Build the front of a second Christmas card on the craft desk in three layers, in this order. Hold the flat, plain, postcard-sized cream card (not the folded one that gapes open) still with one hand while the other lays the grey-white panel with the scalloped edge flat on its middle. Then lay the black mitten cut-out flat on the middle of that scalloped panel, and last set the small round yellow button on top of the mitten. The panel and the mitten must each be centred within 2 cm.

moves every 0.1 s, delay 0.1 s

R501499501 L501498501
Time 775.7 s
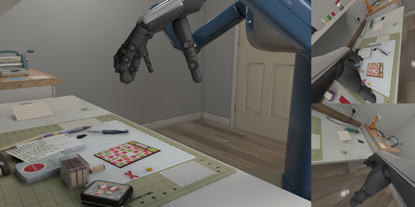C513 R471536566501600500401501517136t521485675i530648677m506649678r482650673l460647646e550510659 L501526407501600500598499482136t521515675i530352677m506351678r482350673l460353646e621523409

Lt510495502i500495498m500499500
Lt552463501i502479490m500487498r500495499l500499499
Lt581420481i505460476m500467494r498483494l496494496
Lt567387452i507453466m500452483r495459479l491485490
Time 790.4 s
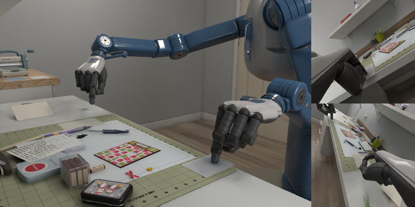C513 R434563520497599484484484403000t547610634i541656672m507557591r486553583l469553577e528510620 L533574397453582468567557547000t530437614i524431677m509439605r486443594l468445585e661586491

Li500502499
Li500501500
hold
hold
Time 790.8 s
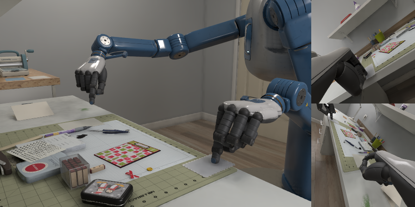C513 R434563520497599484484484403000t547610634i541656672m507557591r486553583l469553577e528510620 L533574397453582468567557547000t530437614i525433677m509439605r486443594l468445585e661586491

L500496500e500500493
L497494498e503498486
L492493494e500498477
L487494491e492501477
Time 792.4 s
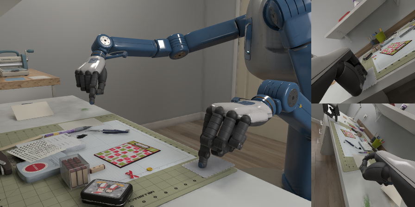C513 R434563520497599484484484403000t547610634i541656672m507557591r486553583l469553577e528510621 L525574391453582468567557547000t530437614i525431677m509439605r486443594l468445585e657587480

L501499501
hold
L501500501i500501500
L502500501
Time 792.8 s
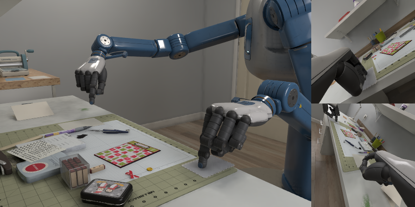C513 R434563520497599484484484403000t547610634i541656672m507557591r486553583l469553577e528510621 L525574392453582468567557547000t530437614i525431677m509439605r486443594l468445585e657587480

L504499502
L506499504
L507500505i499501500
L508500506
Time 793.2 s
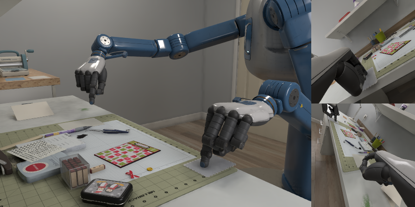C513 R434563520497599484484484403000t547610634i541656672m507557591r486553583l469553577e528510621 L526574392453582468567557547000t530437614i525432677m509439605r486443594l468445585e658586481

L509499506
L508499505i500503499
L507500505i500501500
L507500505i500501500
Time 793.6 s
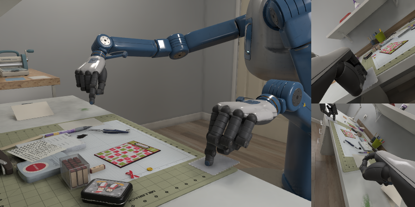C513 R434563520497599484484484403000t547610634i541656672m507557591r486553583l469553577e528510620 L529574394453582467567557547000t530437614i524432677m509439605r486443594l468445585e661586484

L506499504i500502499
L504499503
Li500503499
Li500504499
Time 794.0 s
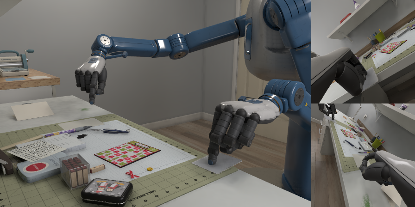C513 R434563520497599484484484403000t547610634i541656672m507557591r486553583l469553577e528510620 L531574396453582468567557547000t530437614i524432677m509439605r486443594l468445585e663585486

hold
Li500501500
hold
hold
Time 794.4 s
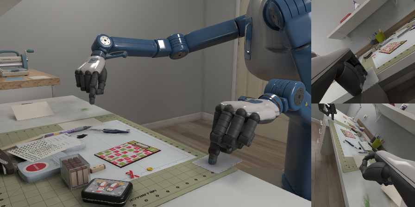C513 R434563520497599484484484403000t547610634i541656672m507557591r486553583l469553577e528510620 L531574396453582468567557547000t530437614i525433676m509439605r486443594l468445585e663585486

hold
hold
hold
hold
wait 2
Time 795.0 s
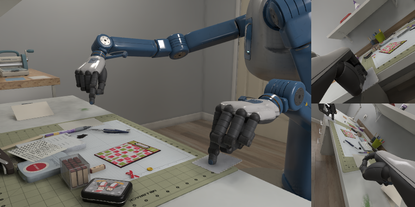C513 R434563520497599484484484403000t547610634i541656672m507557591r486553583l469553577e528510620 L531574396453582468567557547000t530437614i525433677m509439605r486443594l468445585e663585486

hold
hold
hold
hold
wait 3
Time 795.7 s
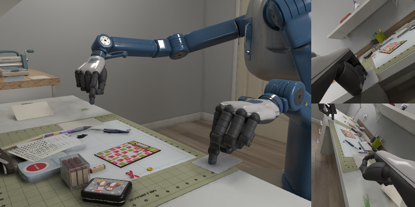C513 R434563520497599484484484403000t547610634i541656672m507557591r486553583l469553577e528510620 L531574396453582468567557547000t530437614i525433677m509439605r486443594l468445585e663585486

hold
hold
hold
hold
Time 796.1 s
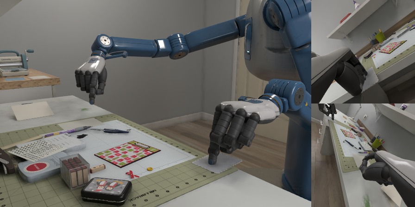C513 R434563520497599484484484403000t547610634i541656672m507557591r486553583l469553577e528510620 L531574396453582468567557547000t530437614i525433677m509439605r486443594l468445585e663585486

hold
hold
Li500501499
hold
hold
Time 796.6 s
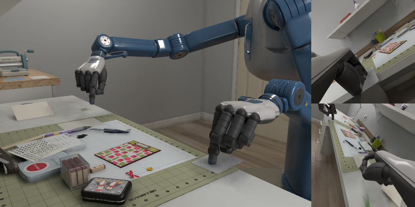C513 R434563520497599484484484403000t547610634i541656672m507557591r486553583l469553577e528510620 L531574396453582468567557547000t530437614i525433676m509439605r486443594l468445585e663585486

Li499498501
hold
Li500501499
Li501505498
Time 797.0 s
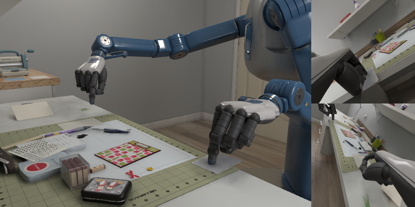C513 R434563520497599484484484403000t547610634i541656672m507557591r486553583l469553577e528510620 L531574396453582468567557547000t530437614i524431677m509439605r486443594l468445585e663585486

Li500504498
Li500502499
Li500504499
Li500504499
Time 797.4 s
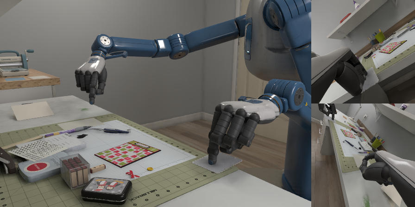C513 R434563520497599484484484403000t547610634i541656672m507557591r486553583l469553577e528510620 L531574396453582468567557547000t530437614i525433676m509439605r486443594l468445585e663585486

Li501507497
Li502510496
Li502509496
Li501508496
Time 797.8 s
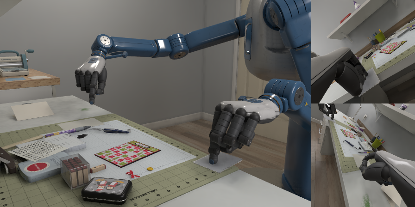C513 R434563520497599484484484403000t547610634i541656672m507557591r486553583l469553577e528510620 L531574396453582468567557547000t530437614i526439674m509439605r486443594l468445585e663585486

Li501506497
hold
hold
L501493501
L502486501499501500500
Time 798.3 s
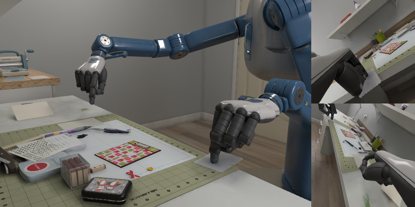C513 R434563520497599484484484403000t547610634i541656672m507557591r486553583l469553577e528510620 L531573396453582468567557547000t530437614i526441673m509439605r486443594l468445585e663585485

L509482505497502504500i499497502e524488490
L519483511496503507500i498490505e551474492
L527489516495504509500i498490504e565463500
L530495518494504510500e566457507
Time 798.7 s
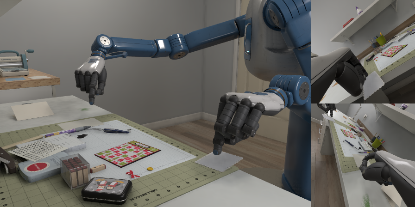C513 R434563520497599484484484403000t547610634i541656672m507557591r486553583l469553577e528510620 L534568398449579466565562544000t530438614i525437675m509439605r486443594l468445585e674579482

L533500520494505510500e560456517
L535502521494506511500
L535506519494505512500
L533512517494505511500
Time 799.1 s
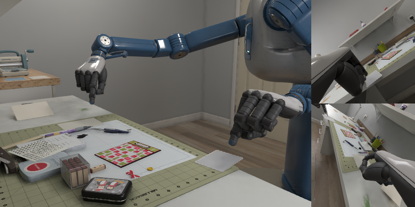C513 R434563520497599484484484403000t547610634i541656672m507557591r486553583l469553577e528510620 L547566405436567463558574534000t530438614i525435676m509439605r486443594l468445585e700561489

L524517512495505509500
L513522506496504508500e517476478
L505521502497503506500e508486473
L502517500498503504500
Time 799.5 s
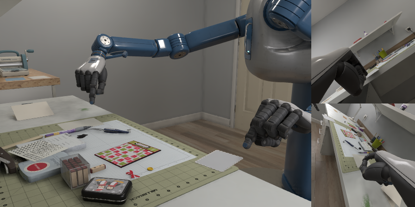C513 R434563520497599484484484403000t547610634i541656672m507557591r486553583l469553577e528510620 L557572411425554462548584524000t530438614i525435676m509439605r486443594l468445585e714545488

L501510501499502503500
hold
hold
hold
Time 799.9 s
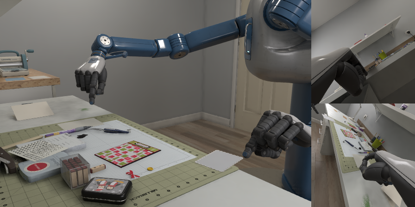C513 R434563520497599484484484403000t547610634i541656672m507557591r486553583l469553577e528510620 L557577410421549463545587521000t530438614i525435676m509439605r486443594l468445585e714543482

L501499500
Lt500499504i499492502
Lt498503528i497478506
Lt495529556i495448507l501500500
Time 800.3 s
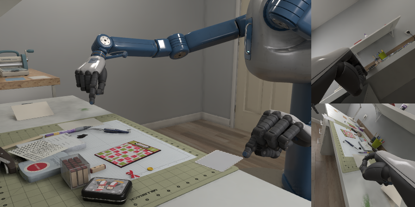C513 R434563520497599484484484403000t547610634i541656672m507557591r486553583l469553577e528510620 L557577410422550463545587521000t530438615i525434676m509439605r486443594l468445585e714543482

Lt492561555i496435501
Lt494571528i499443494l502500500
Lt498542506i501467494
Lt500519498i501483496
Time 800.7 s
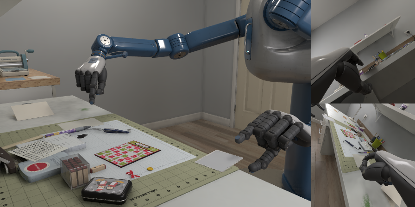C513 R434563520497599484484484403000t547610634i541656672m507557591r486553583l469553577e528510620 L557577410422550463545587521070t522495678i520369681m509439605r486443594l469445585e715543482

Lt500507498
hold
hold
Li500499500
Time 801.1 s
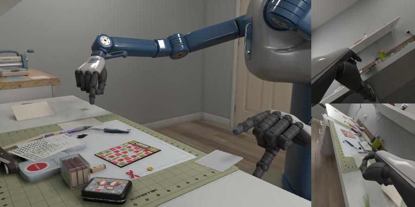C513 R434563520497599484484484403000t547610634i541656672m507557591r486553583l469553577e528510620 L557577410422550463545587521098t522515675i521352676m509439605r486443594l470445585e714543482

hold
hold
Lt500492502i500502501
L500498500t500488501i500505501e500499494
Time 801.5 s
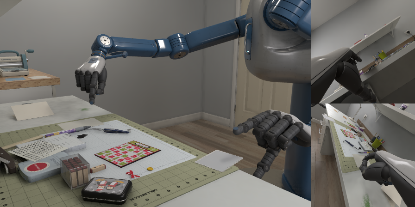C513 R434563520497599484484484403000t547610634i541656672m507557591r486553583l469553577e528510620 L557577410422550463545587521099t522516675i521353677m509439605r486443594l470445585e715543482

L499498500t500486501i500508501e500498491
L499499500t500489500i500509501e499499493
L498499500t500490500i500509500e498502495
L497499500t500490500i500510500e498503494
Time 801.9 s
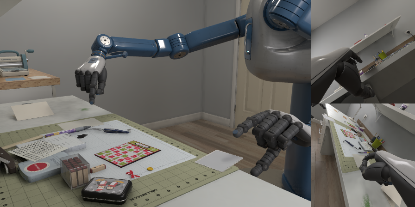C513 R434563520497599484484484403000t547610634i541656672m507557591r486553583l469553577e528510620 L557577410422550463545587521078t522500677i521362678m509439605r486443594l470445585e715542479

L497499500t500489500i500510500e497503495
L497499499t500489500i500510500e497503496
L496499499500499500500t500489500i500510500e496505498
L496499499t500490500i500510500e495508500
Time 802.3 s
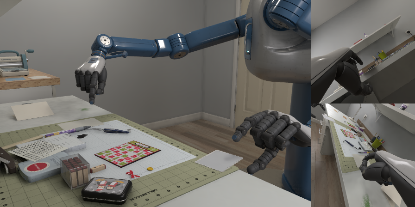C513 R434563520497599484484484403000t547610634i541656672m507557591r486553583l469553577e528510620 L555577410422550463545587521058t522487677i522376678m509439605r486443594l470445585e714542477

L497498499t500491500i500510500e495508502
L497498499t500491500i500510500e495508502
L496499500t500491500i500510500e494508501
L496499499500499500500t500491500i500511500e494508501
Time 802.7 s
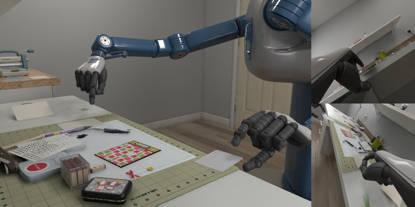C513 R434563520497599484484484403000t547610634i541656672m507557591r486553583l469553577e528510620 L553577409422550462545587522039t522474677i522389678m509439605r486443594l470445585e712545478

L497499499t500491500i500511500e494508502
L497498499t500501500i500503500e495508501
L497498499t500497499i500504499m500500498r500500498l500499498e495507499
L496498499499499500500t499500500i499502500m500499501r500499500l500500499e495506497
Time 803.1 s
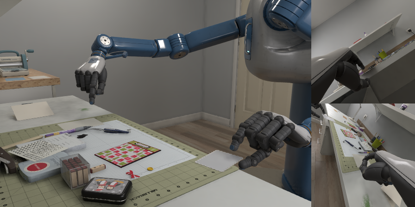C513 R434563520497599484484484403000t547610634i541656672m507557591r486553583l469553577e528510620 L551577408422550462545587522024t522465677i522401678m509439605r486443594l470445585e711547478

L496499499t499496500i499504500r500500501e495505497
L496499499t500501500i499500500r500500501e495505497
L496499499t500496499i500504499m500500498r500500498l501500499e494506499
L496499499t500499500i500502500m499500500r499500500l501500500e494508501
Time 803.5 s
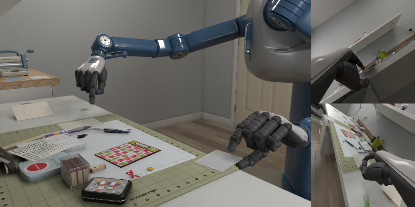C513 R434563520497599484484484403000t547610634i541656672m507557591r486553583l469553577e528510620 L549577408423550461545587522022t521464676i521403678m509438606r486443594l469445584e709549477

L497499499500499500500i500501500m500501500r500500501e494508502
L497498499t500498500i500503500m500500498r500500498l500499498e494508502
L496498499m500500496r500500496l501499497e493509503
L496499499t500501500i499500500m500500501r500500501l500500501e493509503
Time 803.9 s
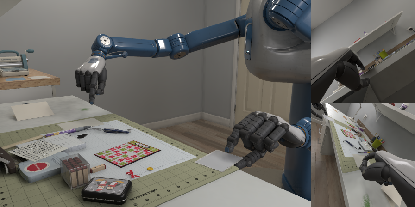C513 R434563520497599484484484403000t547610634i541656672m507557591r486553583l469553577e528510620 L547577407423550460545587522019t521462676i522405678m509439604r486443593l470445584e707551477

L497499499t500498500i500502500m500500501r500500501l500500501e494507502
L497499499t500500501i500499500m500500503r500500503l500500502e495507501
L498499500m500499502r500500501e495506501
L498499500t500501500e496505500
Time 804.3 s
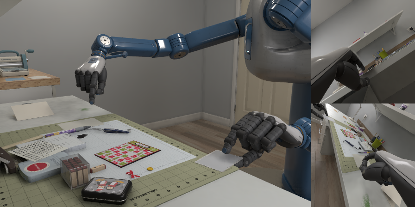C513 R434563520497599484484484403000t547610634i541656672m507557591r486553583l469553577e528510620 L545577406423550460545587522017t521460676i522406678m509439604r486443593l469444583e705554478

Le496504500
L500499500e497504500
Le497503500
Le498502500
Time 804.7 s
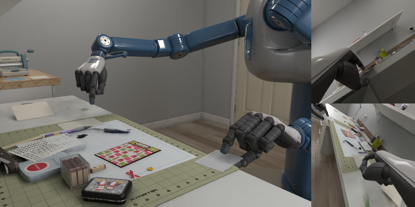C513 R434563520497599484484484403000t547610634i541656672m507557591r486553583l469553577e528510620 L544577406423550460545587522018t521461677i522405678m509438605r486443594l469444584e704555478

Le498502500
Le498502499
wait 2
L500496501t500499500i500501500
L500495501t500495500i500504500
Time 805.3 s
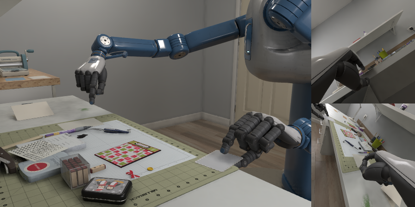C513 R434563520497599484484484403000t547610634i541656672m507557591r486553583l469553577e528510620 L544577406423550460545587522018t521461676i522405678m509438605r486443594l469444584e704555478

L501496501
Lt500496500i500504500
Lt500496500i500505500
hold
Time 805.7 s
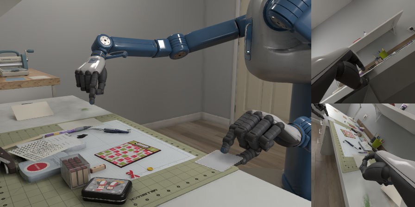C513 R434563520497599484484484403000t547610634i541656672m507557591r486553583l469553577e528510620 L544576406423550460545587522011t522456676i522409678m509438605r486443594l469444584e704555479

Lt500496500i500505500
Lt499496500i500505500
Li500505500
Lt500496500i501505500
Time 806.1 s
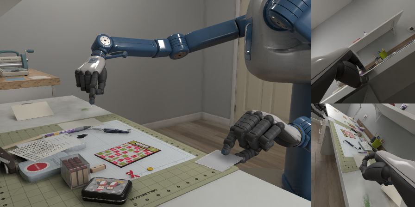C513 R434563520497599484484484403000t547610634i541656672m507557591r486553583l469553577e528510620 L544576406423550460545587522003t521451677i522416678m509438605r486443594l469444584e704555479

Lt500496500i500505500
Lt500496500i500505500
Lt500496500i501505500
Lt500496500
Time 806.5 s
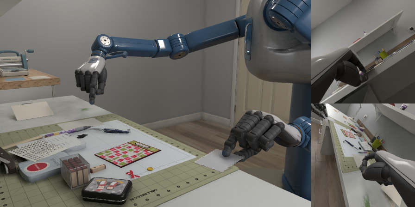C513 R434563520497599484484484403000t547610634i541656672m507557591r486553583l469553577e528510620 L544576406423550460545587522000t521447677i523421679m509438605r486443594l469444584e704555479

Lt501497499i501504498m500500499r500500499
Li500505498m500500496r500499496l501500497
L501499500m500501495r500500496
Lt500497499m500500495r500500496l501499496e498501500
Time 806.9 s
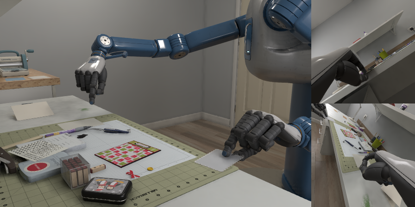C513 R434563520497599484484484403000t547610634i541656672m507557591r486553583l469553577e528510620 L544576406423550460545587522000t522446677i523423678m509438603r486442591l470444582e704555479

Li501503499m500500496r500499496l500499497
hold
hold
hold
L501497501
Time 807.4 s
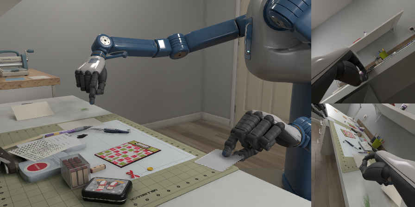C513 R434563520497599484484484403000t547610634i541656672m507557591r486553583l469553577e528510620 L544576406423550460545587522000t522446676i524423678m509438598r486442587l469443579e704555479

L501494501e498502501
L501492501e499502501
L501491501e499501500
L501489501e500500500
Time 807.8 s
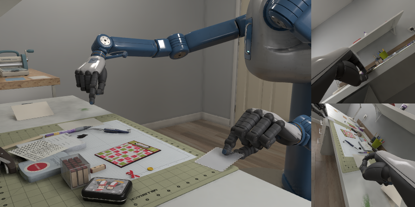C513 R434563520497599484484484403000t547610634i541656672m507557591r486553583l469553577e528510620 L544575406423550460545587522000t522446676i524423678m509438598r486442587l469443579e704555479

L502488501i500503499m500500499l501500499e500500501
L503486502e501500502
L503483502e501500503
L503479502e498504509
